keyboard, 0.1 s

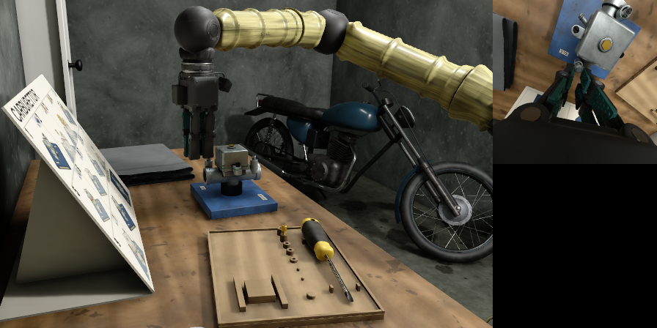R -94 224 863, -1 100 0, 49 0 -87, 14. Camera 1164, 0 28 96, 100 -1 0

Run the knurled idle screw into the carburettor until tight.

> a1 w4 e11 x14
